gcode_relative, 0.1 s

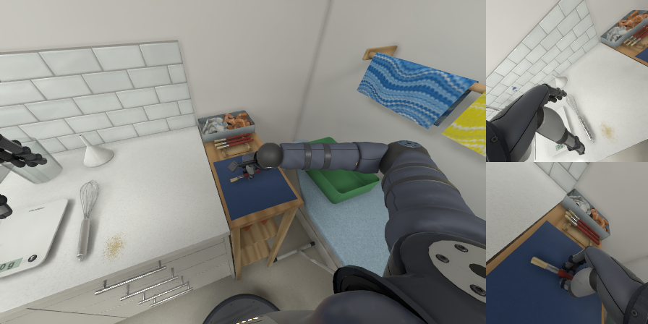R 522 -199 925, 0 0 -100, 100 -1 0, 4, tips 15 37 124, 25 56 126, 7 57 125, -10 41 60, -22 40 55. L 434 277 1201, 0 0 -100, -100 0 0, 96, tips 15 12 123, 21 -106 124, 4 -106 125, -13 -107 122, -28 -104 102. Base. Head -20 46. Camera 126 -28 1441, 66 -24 -72, -34 -94 0

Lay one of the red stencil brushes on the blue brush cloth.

T1 G91 G1 X0.0 Y0.0 Z0.0 A0.0 B0.0 C0.0 S15.7
T1 M100 (ring) 0.0 0.0 0.9
